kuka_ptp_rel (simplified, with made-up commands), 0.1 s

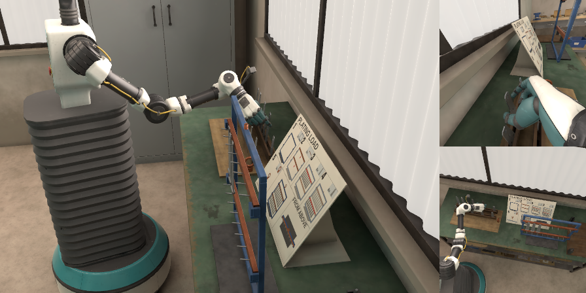R joints 42 -1 62 -49 -77 121, 662 -359 906, 64 -18 -74, -26 -96 1, 23, tips 15 21 124, 15 73 125, 6 44 74, -10 40 66, -21 39 59. Torso joints 315. Base. Camera -50 -1758 1681, 30 82 -49, 93 -36 -3

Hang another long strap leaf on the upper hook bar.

GRIP(13.4)
SET_thumb({thumb_x -0.1, thumb_y 6.1, thumb_z 0.0})
SET_index({index_x 0.0, index_y -5.5, index_z 0.0})
